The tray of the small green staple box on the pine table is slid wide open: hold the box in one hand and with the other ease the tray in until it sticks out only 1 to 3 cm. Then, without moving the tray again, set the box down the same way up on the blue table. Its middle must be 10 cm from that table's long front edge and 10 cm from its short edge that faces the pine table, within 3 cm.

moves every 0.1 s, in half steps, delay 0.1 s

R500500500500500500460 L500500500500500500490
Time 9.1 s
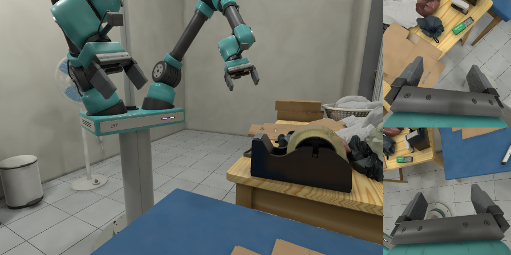C512 R461507376559579483455514412094 L548509469523578441403520489094

R509502503499496499460 L501508490497502500500
R518506507499492496460 L504518476493508501500
R531512511497486494460 L507532459489514503500
R543516517496480493460 L507544448484520507500
R554520519496474490460 L508552435483524509500
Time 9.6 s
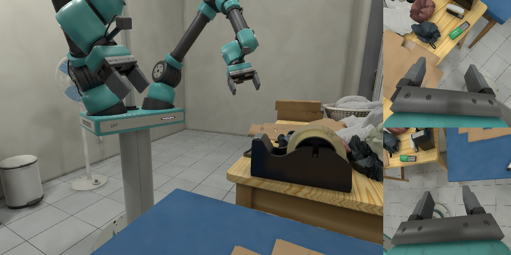C512 R466509378562577486463514408057 L549514462517574435402518495084

R558522521496472487461 L508556429483528511500
R564524524496470487500 L508558426483530514500
R565524525494468489500 L508558429485530513500
R565526525493468487500 L508556432487530513500
R562526525494470486500 L508552438490528513500
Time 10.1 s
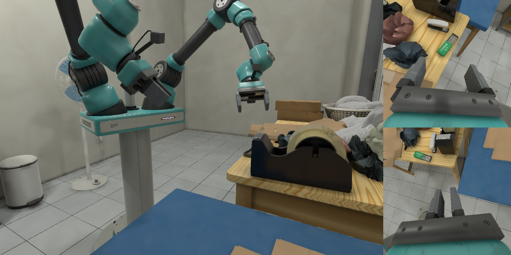C512 R483515385572570501491511401013 L551530443489564424402507520084

R562524525496470487500 L507544445493524510500
R562524525496470487500 L505540452496522507500
R560522525494470489500 L504534462497520506500
R552520521494474489500 L503528469499516504500
R535514515497482492500 L503516480497510503500
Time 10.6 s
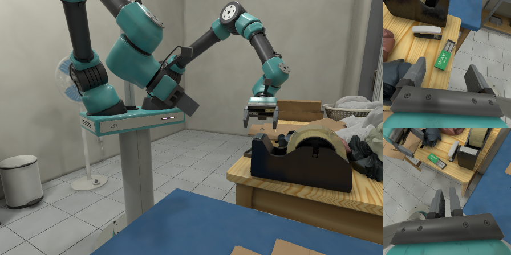C512 R500522391576562519520505402014 L553541430466558426409500541084

R516508507 L501508490499504501500
hold
R499500499500500500500
L500498500
hold
hold
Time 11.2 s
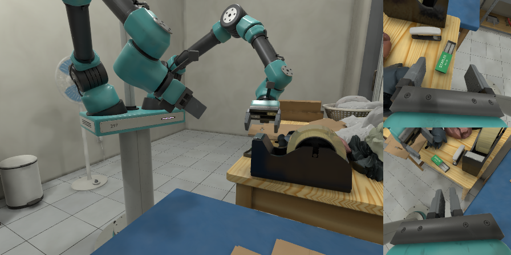C512 R503523393577560523526504403014 L553543428464557427410500544084

R510504504499496499500 L496508493
R527510510497488494500 L490520482
R533514512497484494500 L484530473
R528512511497486494500 L483534472
R518508507499490496500 L486534475
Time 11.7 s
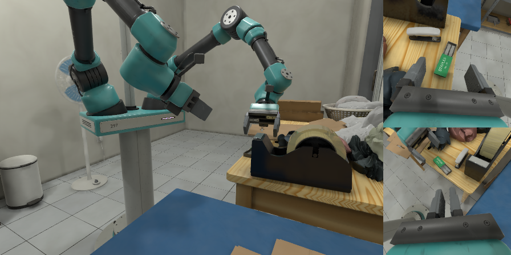C512 R508525394576558527533501406014 L551546424464557427410500544084

L489532480499500499500
L491528486
L494524492
L499516496
hold
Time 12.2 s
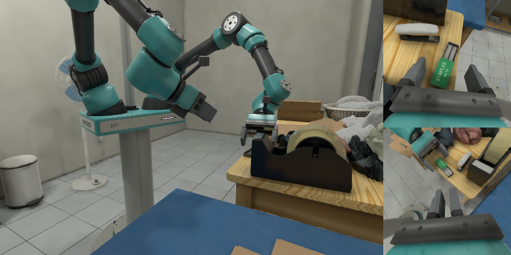C512 R510526395576557530537500407014 L548554419464557426410500544084

L500500500
hold
hold
L500500500500500500460
L500500500500500500460
L500500500500500500460
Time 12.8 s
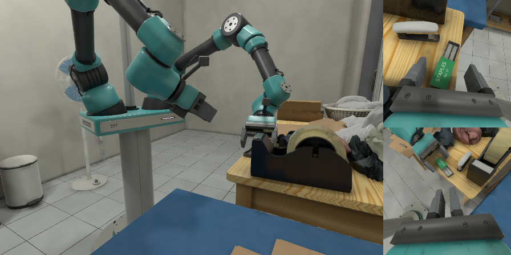C512 R510526395576557530537500407014 L548556419464557426410501544078

L500500500500500500460
L500500500500500500467
hold
hold
hold
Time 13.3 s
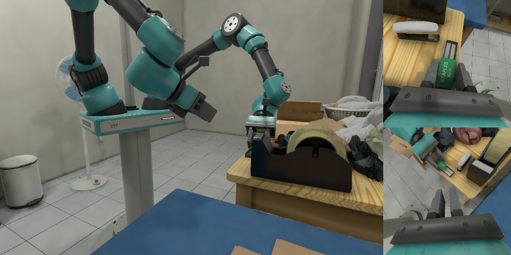C512 R510526395576557530537500407014 L548556419464557426410501544034

hold
R503502503500498500500 L500488500
R510504504500494500500 L499468501
R516508507500490500500 L497444503500502500500
R520512508500486500500 L494426500500506500500
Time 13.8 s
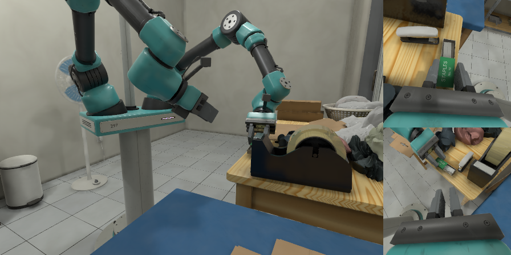C512 R511527396575557533540500408014 L548551419464557426410501544034

R524514510500484500500 L490430496500516500500
R527516513500482500500 L483450492501528501500
R526516511500482500500 L480466489501534501500
R524516510500482500500 L483476489500532500500
R521512507499486499500 L484482490500528500500
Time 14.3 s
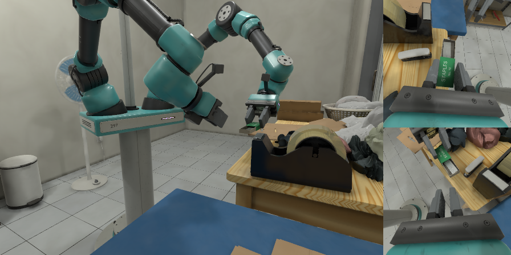C512 R518531399569557544554500416014 L544536418449557436422500563034

R518510507499488499500 L489486492500524500500
R516510507500488500500 L490488493500520500500
R514508506500490500500 L491492494500516500500
R510506504500494500500 L493494496500510500500
hold
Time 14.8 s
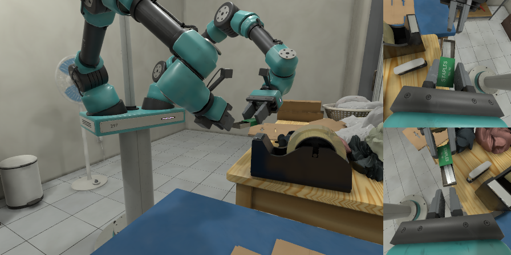C512 R522533400564557551563500422014 L541533416437558448436500577034

hold
hold
R510502504500498500500
R521504507500494500500
R527504510500494500500
R524504510500496500500
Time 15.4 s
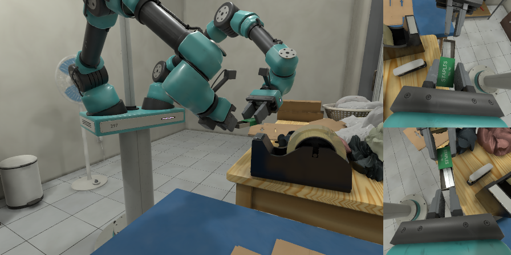C512 R525534401562557553565500424014 L541533416437558448436500577034

R523502514500496500500
R521500515
R521500518
R521500518
R521500518
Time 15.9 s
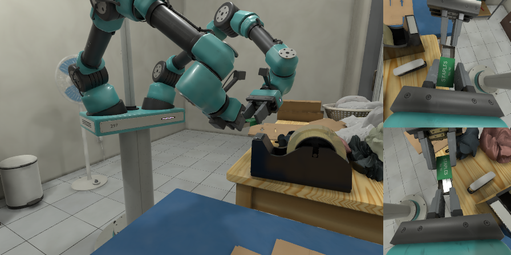C512 R531534405561557555567500426014 L541533416437558448436500577034

R517500517
R510500510
hold
hold
R474494478500500500540
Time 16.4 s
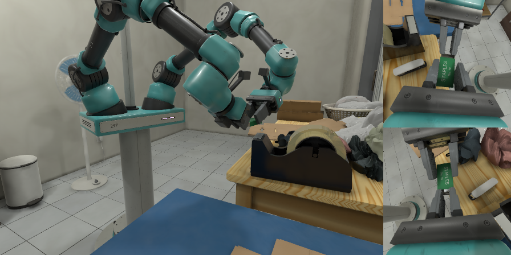C512 R535534409561557555567500426014 L541533416437558448436500577034

R449490455500502500540 L499498499
R430488442500504500540 L491498492500498500500
R422488443501506501540 L484498482500494500500
R418488441500512500540 L474496472500490500500
R416488445500516500540 L466494463500486500500
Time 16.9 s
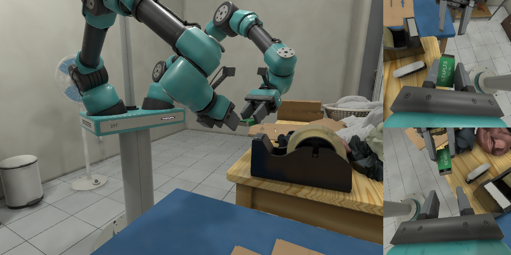C512 R523532399562557554565500424038 L540532414438558447435500576034

R411488448500518500540 L456490454499482501500
R412488453500520500533 L452490447499480501500
R411488451500520500500 L443488438500476500500
R411490451500520500500 L437488433500474500500
R411490451500520500500 L436492428500474500500
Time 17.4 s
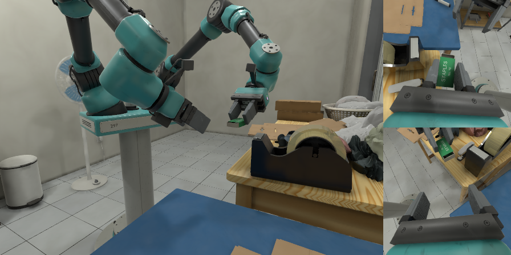C512 R497528383571557541550500414088 L527530400448557436422500563034

R413490451500520500500 L436498426499472499500
R411488451501522501500 L437504421499472499500
R411488451501522501500 L441512420500474500500
R409488450500520500500 L446526418500478500500
R412490453500520500500 L454534421500480500500
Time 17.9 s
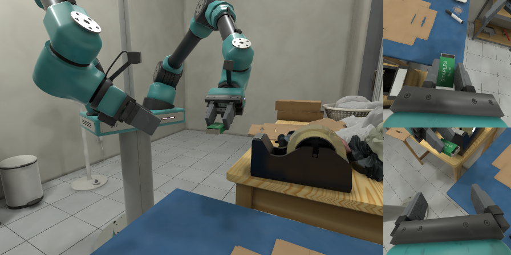C512 R472525370578557526532501405094 L509530379466557425409500541034

R411490451500520500500 L457542421499480501500
R416490454499520501500 L463546427497482500500
R425492460499518501500 L468554435499484499500
R439492468500514500500 L476556448500486500500
R453496473500510500500 L483560455500488500500
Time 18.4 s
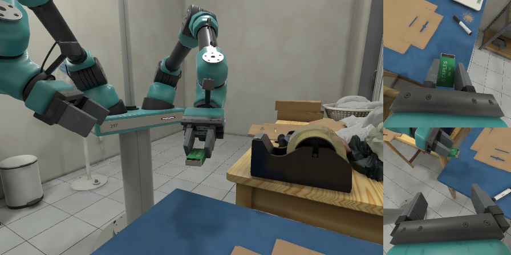C512 R448522357581557511514500401094 L498542359479557420403500525034

R466496480500508500500 L490560465500490500500
R483498489 L494558475500494500500
L496554482499496499500
L498546487499496499500
L500540492500496500500
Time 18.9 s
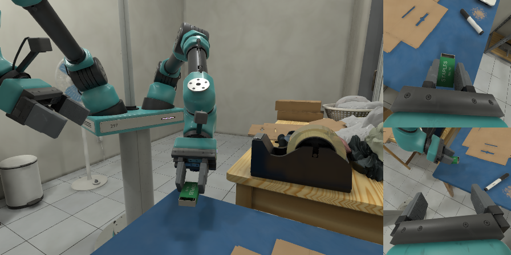C512 R440522353582557506508500400094 L495558350486557419402500517034

L501534493
L501526496500498500500
L500514497
hold
L500502500
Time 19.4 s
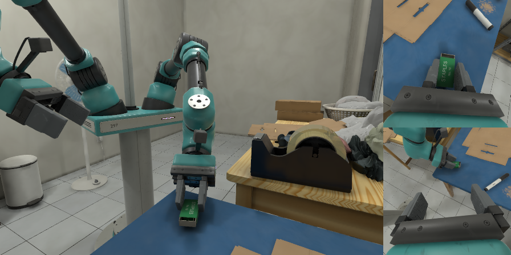C512 R440522353582557506508500400094 L495566349488557419401500515034

hold
hold
L500504500
L500508500
L500512500
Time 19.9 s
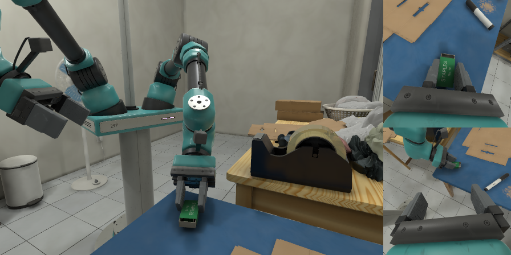C512 R440522353582557506508500400094 L495566349488557419401500515034

L500510500
L500510500
L500512500
L500514500500500500497
L500500500
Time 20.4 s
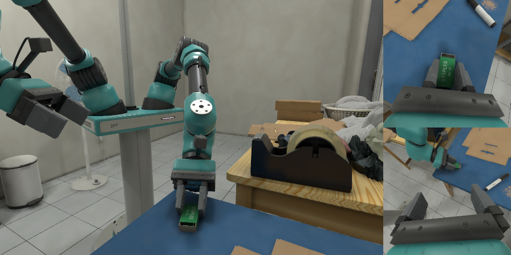C512 R440522353582557506508500400094 L495568349488557419401500515034

hold
hold
hold
hold
hold
L500498500500500500540
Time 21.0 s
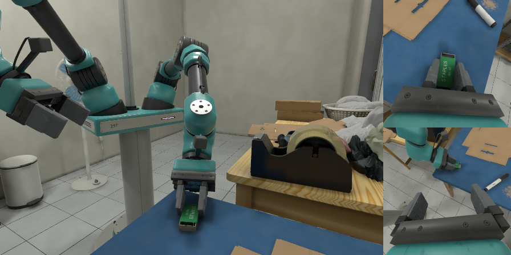C512 R440522353582557506508500400094 L495568349488557419401500515033

L500498500500500500540
L500498500500500500540
L501494501500500500540
L501480507500500500540
L502462516
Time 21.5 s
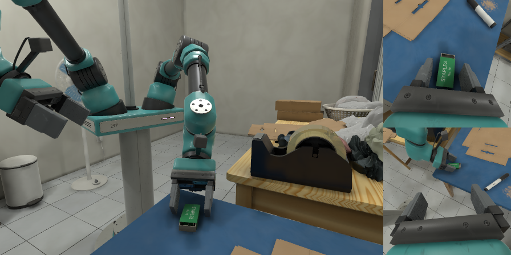C512 R440522353582557506508500400094 L495568349488557419401500515063

L504444530
L507432541
L509428551
L507432555
L509438554
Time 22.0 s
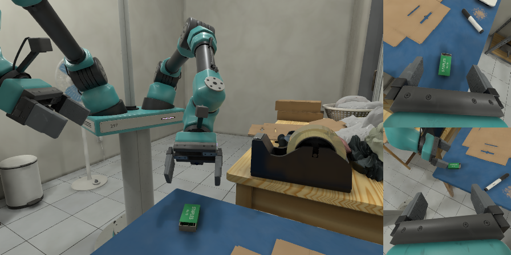C512 R440522353582557507508500400094 L496554356488557419401500515094

L506448548
L503458540
L502468530
L502482518503500500500
hold
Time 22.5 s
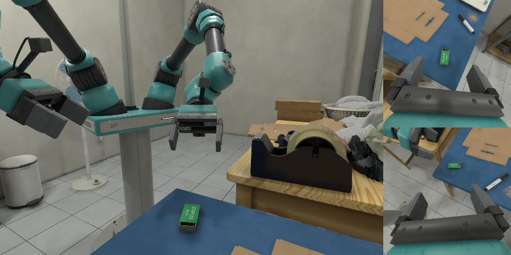C512 R440522353582557506508500400094 L498539369488557419401500515094

L500500500500500500500
hold
L500500500
hold
L499502499500500500470
L498516487
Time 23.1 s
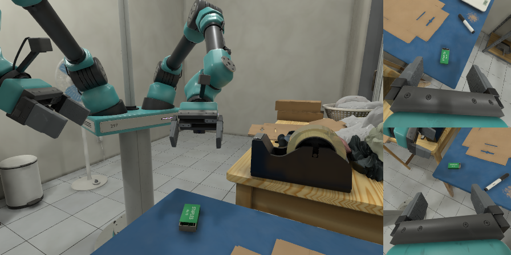C512 R440522353582557506508500400094 L498538370488557419401500515094

L497532475
L494546463
L493552456
L491560452
L493560451499500499500
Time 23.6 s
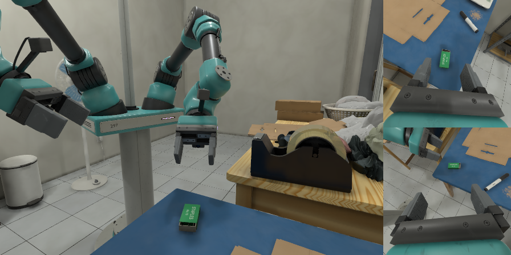C512 R440522353582557506508500400094 L497548362488558419401500515064

L494558455
L495554462
L496546470500500500500
L497540477
L498532482
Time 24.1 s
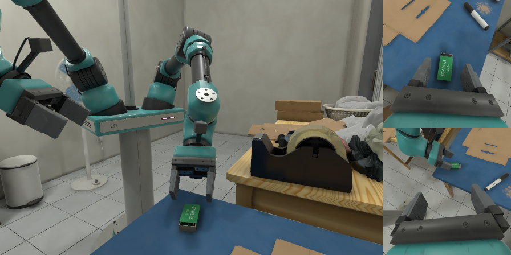C512 R440522353582557506508500400094 L495562352488557419401500515064

L498526487
L500514494
hold
L500500500
hold
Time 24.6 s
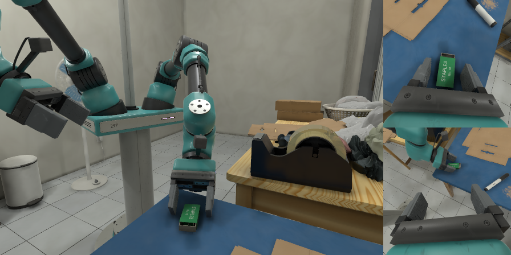C512 R440522353582557506508500400094 L495568349488557419401500515064

hold
hold
R508508497500496500460 L500500500500500500467
R517514491500492497460
R524520487501488496460
R530528487501486496466 L500496500
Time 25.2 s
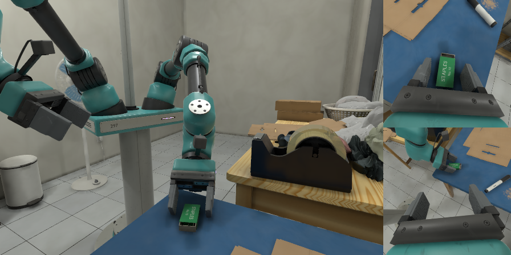C512 R442523352582557509511500401081 L495568349488557419401500515064

R535534484501482496500 L500480500
R541536481501480496500 L500460500
R547540478503478494500 L499440501499506501500
R548544477501476493500 L496432501499514501500
R548544477501476493500 L493448504500524500500
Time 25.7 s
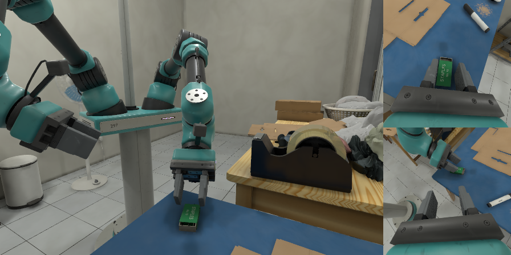C512 R452532347581553525528501404047 L494560349486557419401500517034

R549544478501476493500 L489468506501534499500
R549542484503478494500 L490484507500538500500
R547540487503480494500 L490486504500538500500
R545534494501482493500 L492488506500536500500
R542530500501484493500 L490488507500536500500
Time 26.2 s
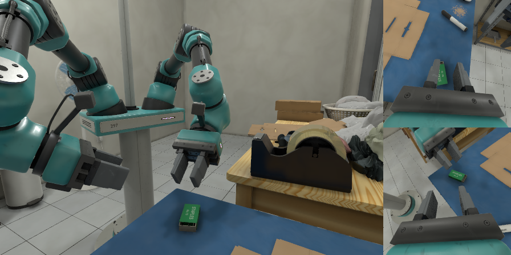C512 R466544342577548543549501413047 L492551350463557427411500546031

R540526503503486494500 L492490509500534500500
R535526507504486496500 L492490506500530500500
R528518508504490496500 L492490506500526500500
R526516508501492496500 L493492504501522501500
R523512508501494496500 L496492504500518500500
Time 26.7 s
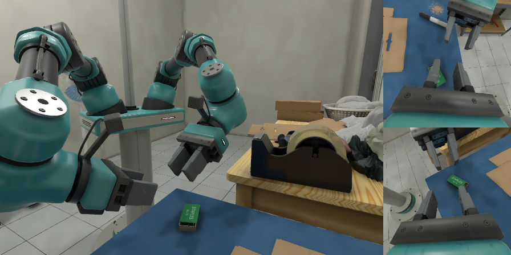C512 R476551343572542555560501420047 L489548352443557441429500570031

R518510507503494497500 L497496503500514500500
R510504504 L499498501500508500500
hold
hold
L500500500
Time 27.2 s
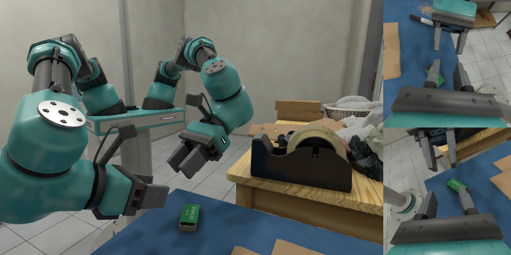C512 R480553344570540558564500423047 L489547353437557448436500577031

hold
hold
L501504499500492500529
L504508496500482500500
L506512494500474500500
L507516493500470500500
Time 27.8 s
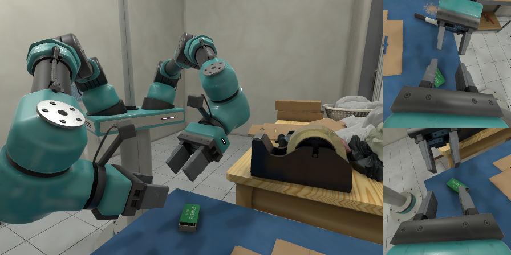C512 R480553344571540558564500423047 L489548352442557442430500571045

L508516494500468500500
L510518496500466500500
L510518496500466500500
L510516496500466500500
L510516496500466500500
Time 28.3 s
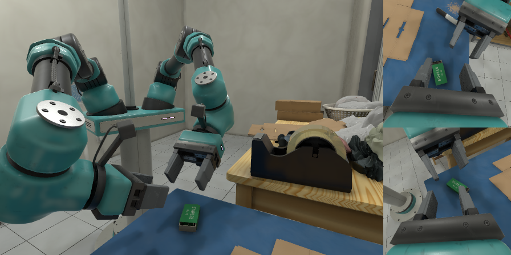C512 R480553344571540558564500423047 L492553351462557427411500546060

L510518496500466500500
L510522496500468500500
L508528497500472500500
L506538494500482500500
L503548494500490500500
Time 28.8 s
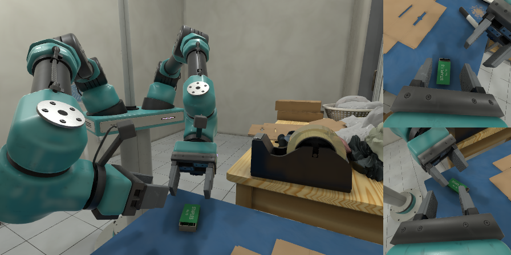C512 R480553344571540558564500423047 L494559350485557419402500518060

L501546496
L501534496500498500500
L500518497
hold
hold
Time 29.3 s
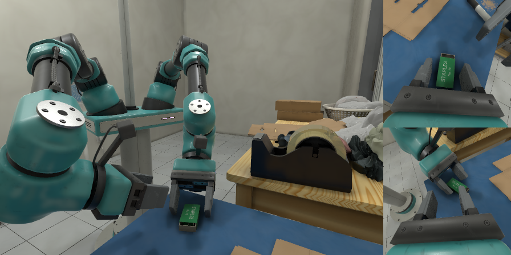C512 R480553344571540558564500423047 L495568349487557419401500515060

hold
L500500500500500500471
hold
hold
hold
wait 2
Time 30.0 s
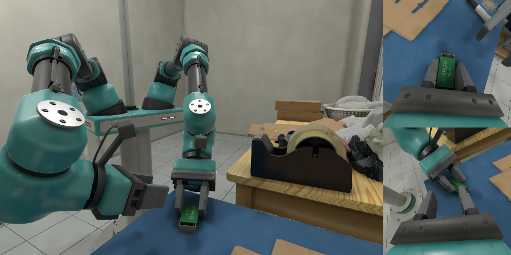C512 R480553344571540558564500423047 L495568349488557419401500515034

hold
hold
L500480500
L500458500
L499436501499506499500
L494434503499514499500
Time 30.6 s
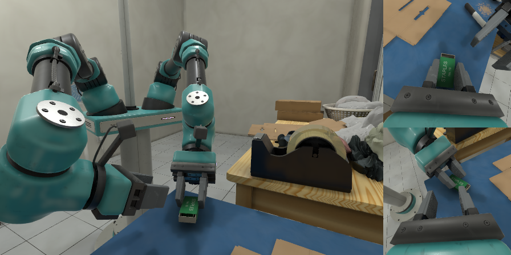C512 R480553344571540558564500423047 L494562349487557419401500516034

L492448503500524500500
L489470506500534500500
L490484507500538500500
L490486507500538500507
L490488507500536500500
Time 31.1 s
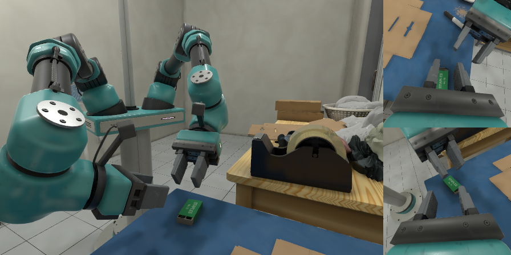C512 R480553344571540558564500423047 L492551350465557425409501542031

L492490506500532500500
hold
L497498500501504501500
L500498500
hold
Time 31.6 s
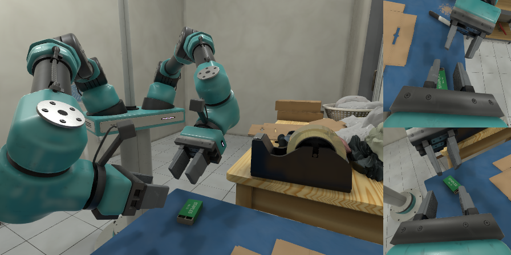C512 R480553344571540558564500423047 L491550351452557433418500558031

L500500500500498500531
L501504501500492500500
L506510503500486500500
L509518506500478500500
L510522507500472500500
